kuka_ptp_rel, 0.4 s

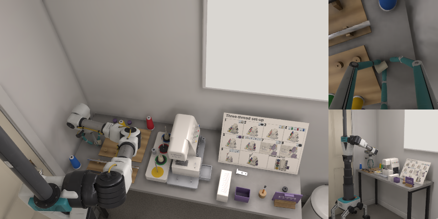R joints 62 4 -84 76 62 -89 38, 561 98 778, -3 -3 -100, 84 54 -4, 32, tips 0 -15 200, 26 15 200, -16 14 203. Torso joints 404. Base. Camera -418 -512 2281, 63 11 -77, 6 -99 -9

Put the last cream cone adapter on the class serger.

PTP_REL {A1 0.38, A2 7.00, A3 2.93, A4 16.48, A5 -5.02, A6 -0.56, A7 15.55}
GRIP(16.9)
SET_torso({t1 -1.2})
